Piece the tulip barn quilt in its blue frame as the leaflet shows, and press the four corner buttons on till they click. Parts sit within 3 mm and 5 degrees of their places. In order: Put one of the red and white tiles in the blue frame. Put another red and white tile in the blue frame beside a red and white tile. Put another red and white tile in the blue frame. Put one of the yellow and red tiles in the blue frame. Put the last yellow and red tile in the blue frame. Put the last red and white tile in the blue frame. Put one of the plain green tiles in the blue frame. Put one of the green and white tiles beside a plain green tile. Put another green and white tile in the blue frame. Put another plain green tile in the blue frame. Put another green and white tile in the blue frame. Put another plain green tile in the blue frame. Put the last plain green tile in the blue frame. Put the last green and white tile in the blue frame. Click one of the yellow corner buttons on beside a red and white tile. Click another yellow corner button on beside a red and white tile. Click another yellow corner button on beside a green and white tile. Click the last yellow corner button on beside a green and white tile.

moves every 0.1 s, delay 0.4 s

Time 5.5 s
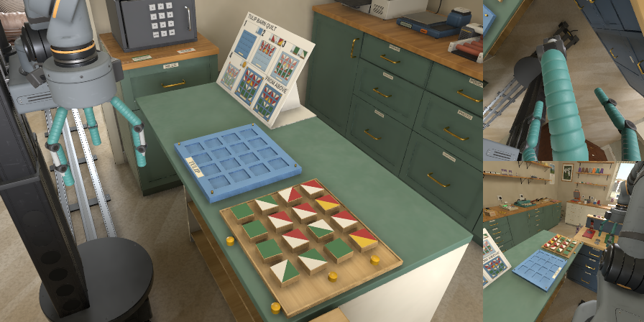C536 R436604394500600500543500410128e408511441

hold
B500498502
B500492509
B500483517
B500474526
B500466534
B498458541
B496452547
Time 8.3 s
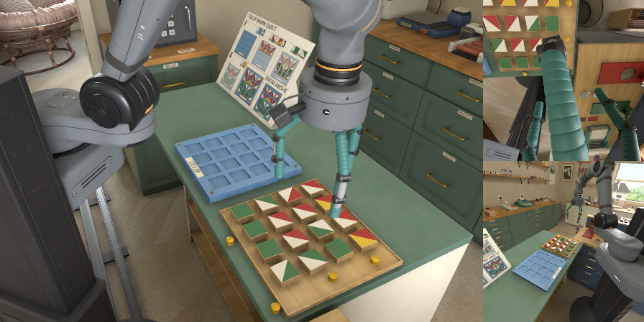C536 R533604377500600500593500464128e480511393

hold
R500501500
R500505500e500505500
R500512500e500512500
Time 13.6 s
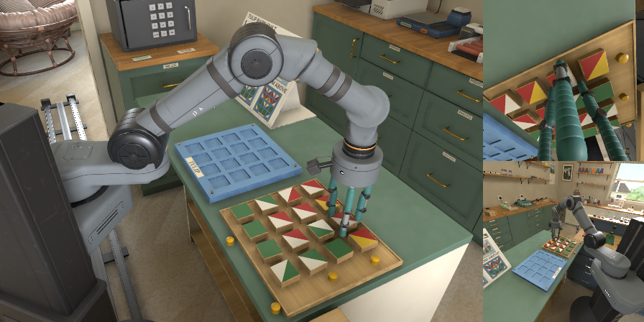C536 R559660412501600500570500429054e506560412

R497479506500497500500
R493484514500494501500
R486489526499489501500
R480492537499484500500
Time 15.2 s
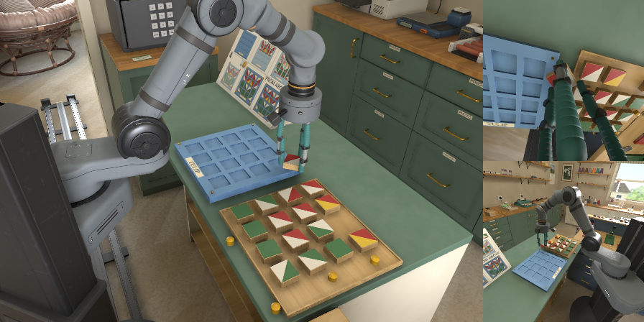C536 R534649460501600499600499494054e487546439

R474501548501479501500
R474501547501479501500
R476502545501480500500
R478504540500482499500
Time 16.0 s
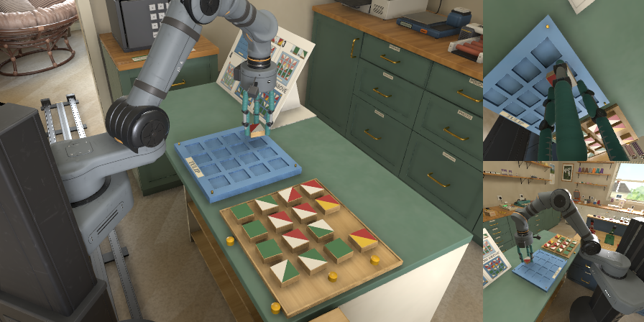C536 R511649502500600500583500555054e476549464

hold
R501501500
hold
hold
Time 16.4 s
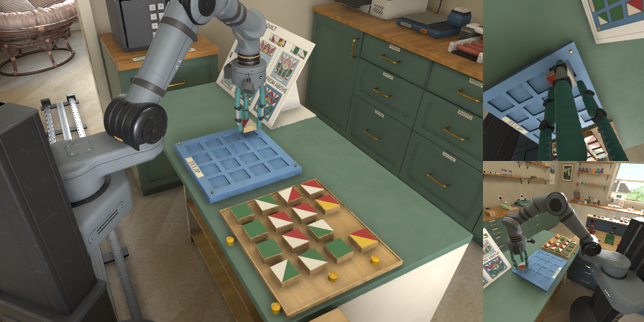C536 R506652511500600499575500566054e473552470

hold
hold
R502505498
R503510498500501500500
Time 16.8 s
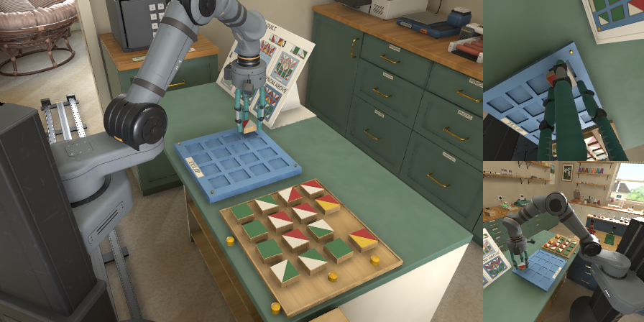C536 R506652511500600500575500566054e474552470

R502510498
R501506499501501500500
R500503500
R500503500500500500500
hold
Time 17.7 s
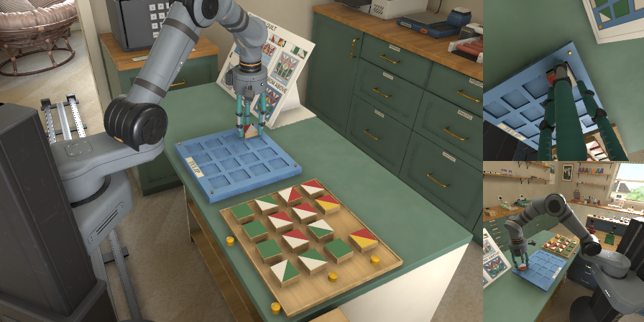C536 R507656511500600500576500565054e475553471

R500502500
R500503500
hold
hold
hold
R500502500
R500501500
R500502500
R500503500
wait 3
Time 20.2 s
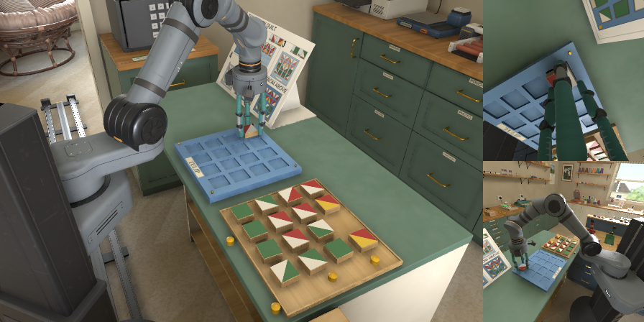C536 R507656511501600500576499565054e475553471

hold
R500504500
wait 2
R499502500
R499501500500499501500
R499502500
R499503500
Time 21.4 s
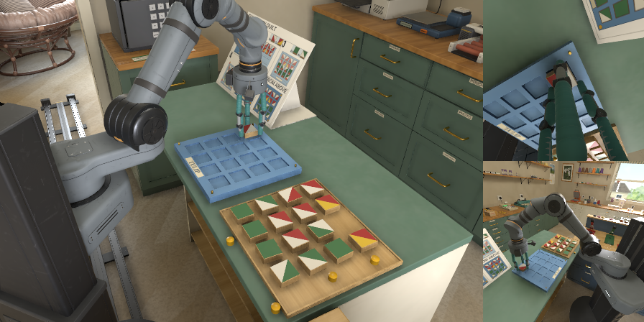C536 R507656511500600500576499565054e475553471

R499498501500501501500
hold
R500499501
R500502500
R500503500
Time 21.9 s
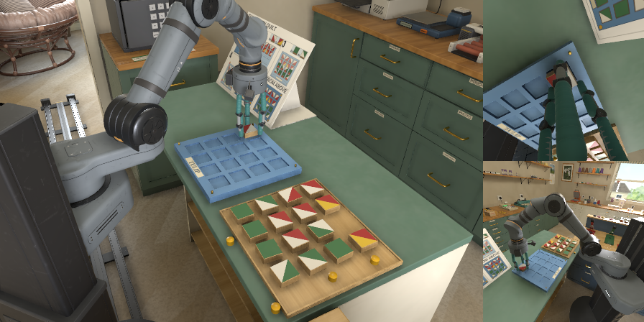C536 R506656511500600500576500565054e475553471

R500502500
R500501500
hold
hold
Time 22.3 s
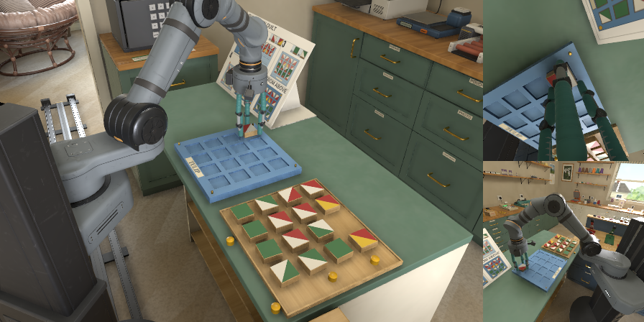C536 R506656511500600500577500564054e475553471

hold
R501500500
R501501500500499500500
R500502500
R500502500
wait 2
R500501500
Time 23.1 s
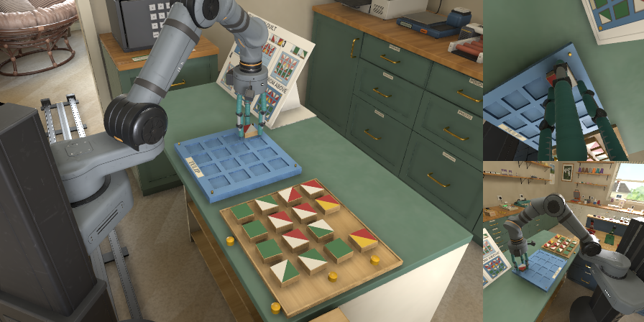C536 R507657511500600500576500565054e476554471

hold
hold
R500501500500500500510
R500501500500500500507
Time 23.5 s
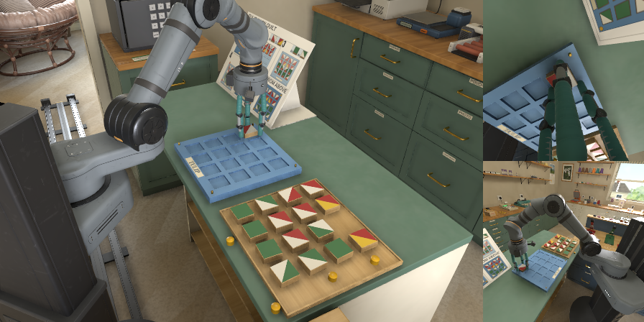C536 R507657511500600500576500565054e476554471

hold
hold
R500498500
R500489500
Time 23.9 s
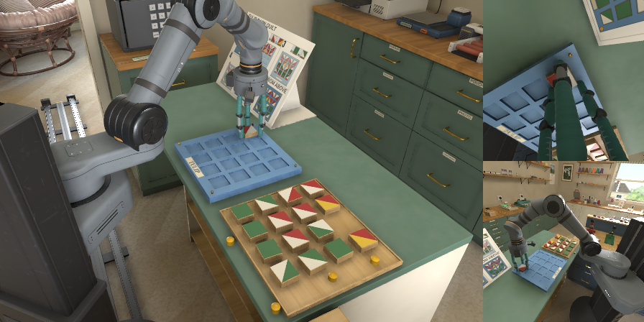C536 R507658511500600500576500565056e476554471

R500481499500501500500
R501482494500504500500
R504489487500507500500
R509494475499514500500
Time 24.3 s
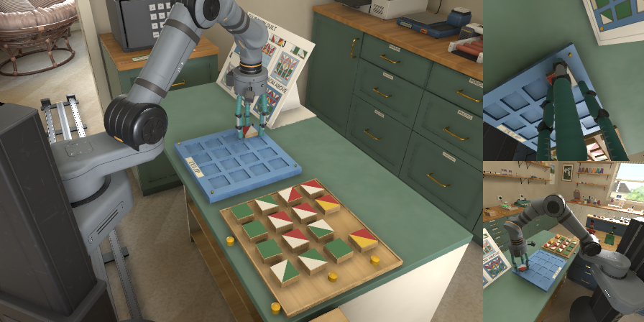C536 R507657511500600500576500565061e476554471

R512495464499521500500
R513496457500524500500
R514498453500526500500
R515500452500527500500
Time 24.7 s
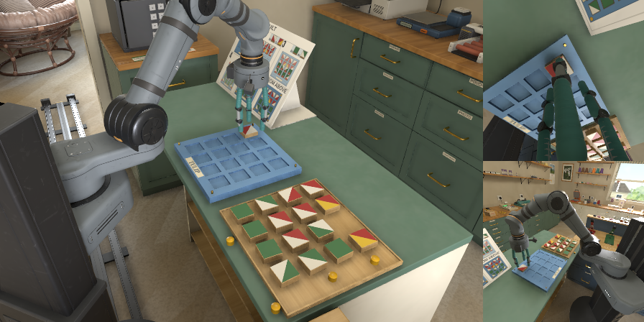C536 R508650507500600500581500558061e474550468

R515500453500527501500
R514500452499528501500e508495470
R515500452499528500500
R515500452500527500500
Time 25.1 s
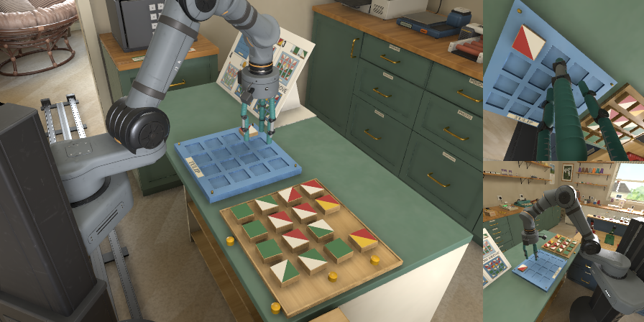C536 R514649488501600501597499524061e476545456

R514500453500527501500
R514501453499527501500
R515502453499526500500
R514504455499525500500
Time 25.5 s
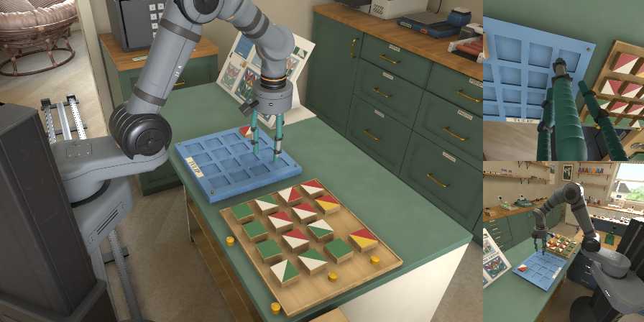C536 R520649466500600501598500481061e478542443

R512506460499523500500
R509509471499516500500
R505510483500510500500
R502508492
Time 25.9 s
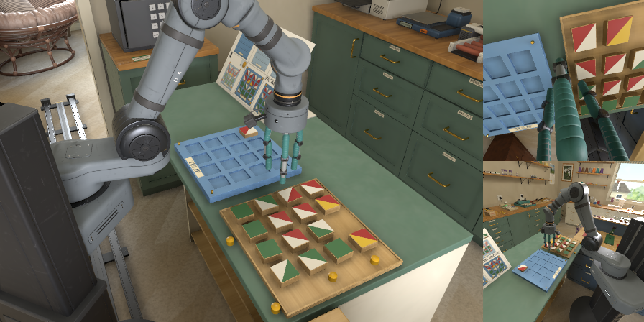C536 R526650446500600501583500444061e481541431

R501504498
R501501500499500499500
R500501501
hold
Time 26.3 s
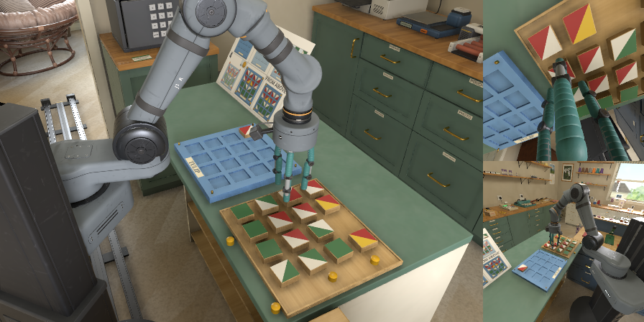C536 R530654435499600501568501427061e485543425

hold
hold
R500502500
R501505500
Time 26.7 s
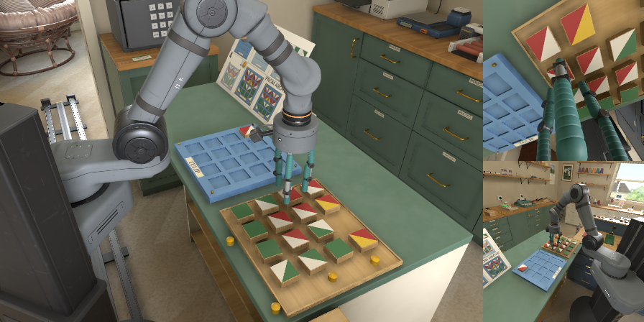C536 R530655435500600500568500426061e486543425

R501509500
R500512500
R499509500
R500503500500500500484
hold
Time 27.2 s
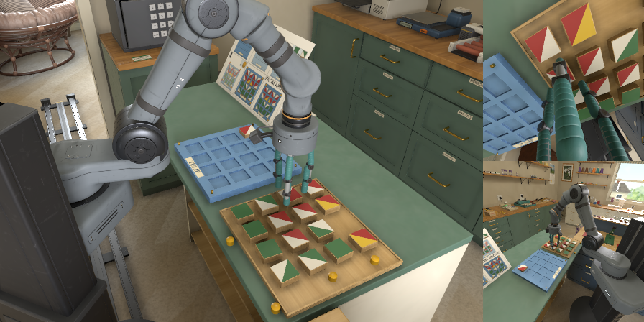C536 R530656435500600500568500427061e487543425

R501500500
hold
hold
hold
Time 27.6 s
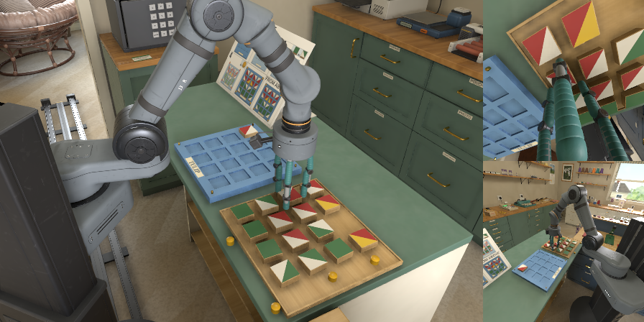C536 R530659435500600500568500427057e489545426

R500499500
R500489500
R499480501
R498479506500503500500
R496485513500509500500
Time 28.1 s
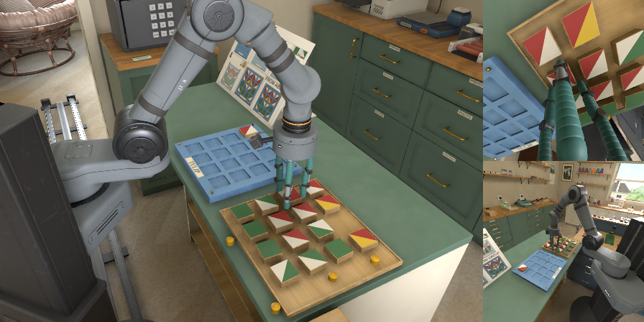C536 R530659435500600500568500427054e489545426

R493490524500517501500
R490492535500524500500
R488495542500529500500
R486498545500532500500
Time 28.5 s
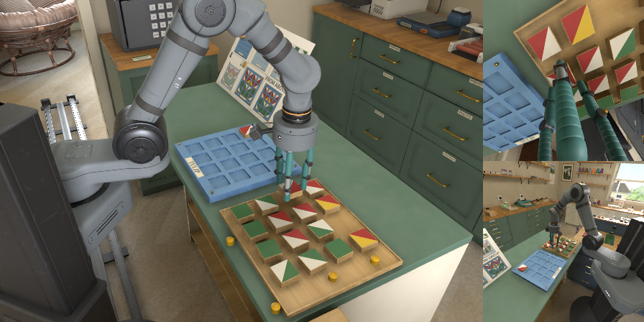C536 R530652436500600500566500425054e485542426

R486499546500533500500
R486500546500533500500
R486500546501533500500
R486500546501533500500
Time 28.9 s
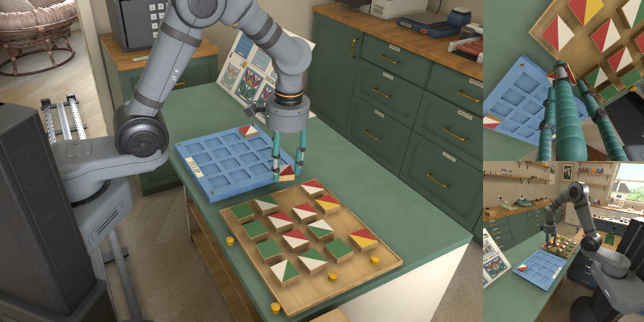C536 R526649450500600500537500407054e480541434

R487500546501533500500
R487501546500533500500
R487502543500531500500
R488503538500527500500
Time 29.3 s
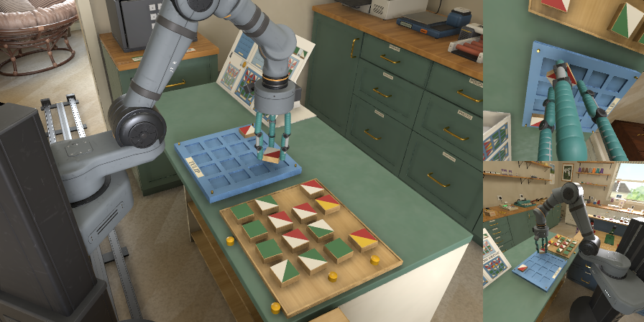C536 R520649470500600500487500401054e476542448

R492505527501520499500
R495506517501512499500
R498504508501506500500
R500503502
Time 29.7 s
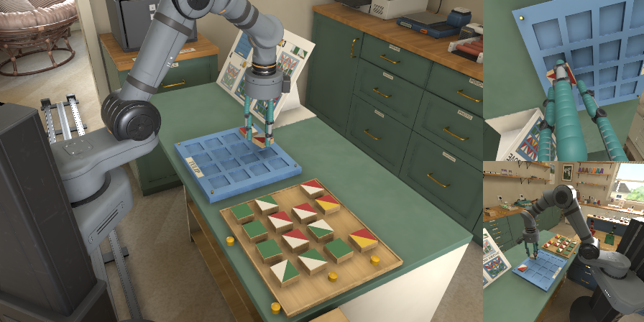C536 R514649490500600500441499419054e473545461

hold
R500501499
hold
hold
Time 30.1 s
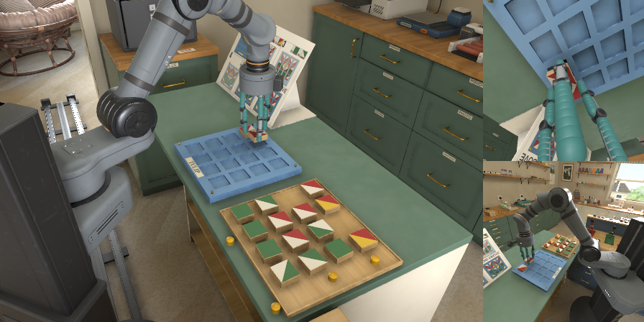C536 R511651499500600500425500433054e472548467

R500506500500498500500
R500510499500497500500
R501509499500498500500
R500505500
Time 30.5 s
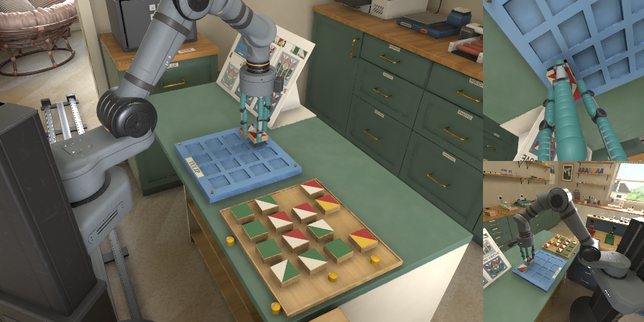C536 R511652498500600500425500433054e472548467

R500504500
R500503500
R500502500
hold
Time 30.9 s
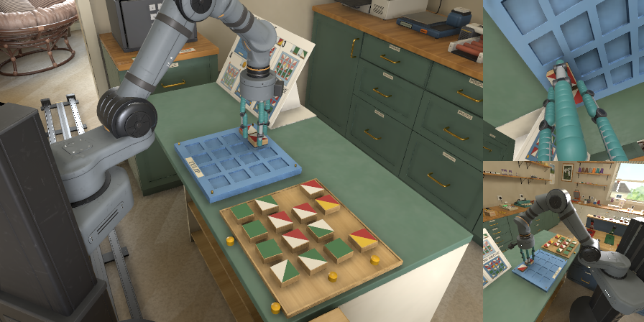C536 R511655498500600500427500431054e473549468

hold
R500500499500499500500
R500498499
hold
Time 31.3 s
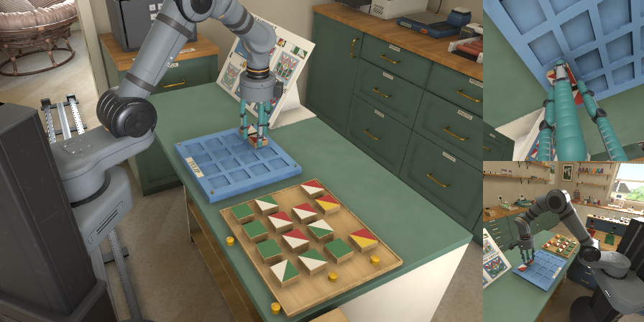C536 R511656498500600500427500431054e473549468

R500500500
R500502501
R500503501
hold
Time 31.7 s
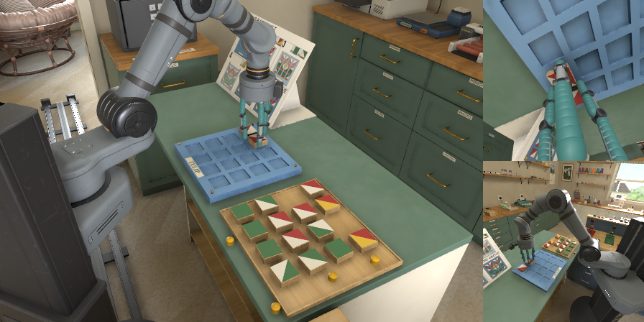C536 R511655498500600500428501431054e473549468

R500502500
hold
hold
hold
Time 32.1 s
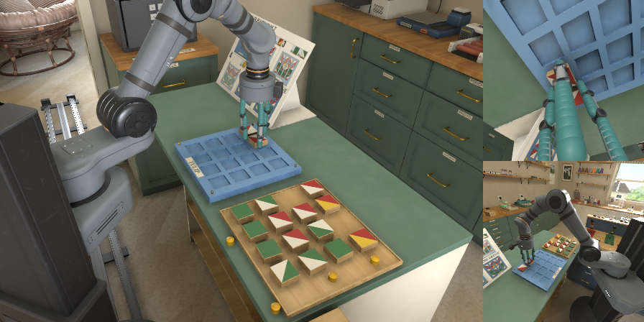C536 R511656498501600500428501431054e473549468

R500500500
R500500500499499501500
hold
hold
R500502500
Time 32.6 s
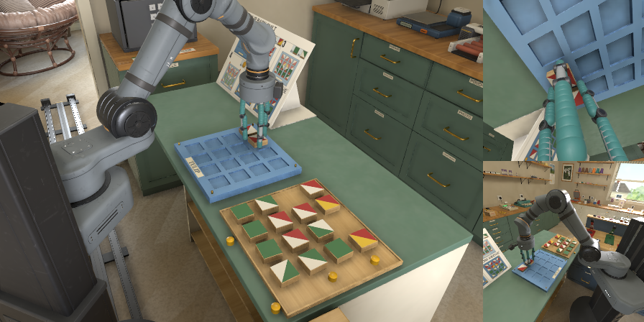C536 R511656498501600500428501430054e473549468

R500503500
hold
R500502500
R500502500
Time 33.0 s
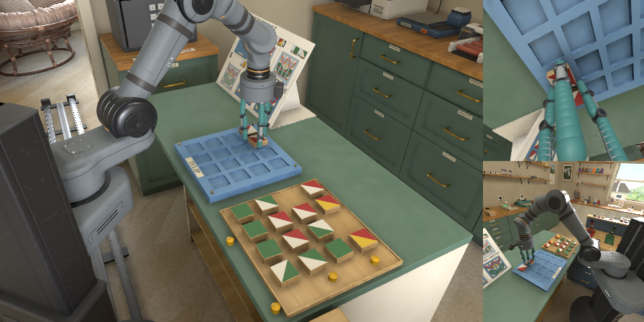C536 R511656498500600499429499430054e474550469

hold
hold
R500491500
R500481499
